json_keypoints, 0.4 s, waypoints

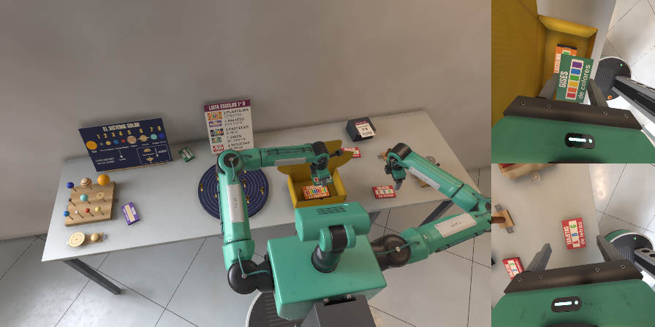R 466 -520 136, -1 -21 -98, -100 9 -1, 92. L 495 -171 192, 0 -21 -98, -100 -1 0, 57. Base. Camera -228 250 1414, 58 -6 -81, -16 -99 -4
{"right": {"points": [467.7, -494.9, 253.0, 522.1, -525.2, 136.1, 410.4, -515.1, 135.3]}, "left": {"points": [495.8, -145.5, 309.0, 456.8, -171.0, 191.8, 534.1, -170.6, 191.5]}, "base": [0.0, 0.0, 0.000]}

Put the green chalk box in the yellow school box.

{"right": {"points": [468.4, -493.2, 170.8, 522.8, -523.6, 53.9, 411.1, -513.6, 53.1]}, "left": {"points": [519.9, -147.8, 230.3, 483.0, -173.8, 113.2, 556.6, -173.5, 113.0]}, "base": [0.0, 0.1, 0.000]}
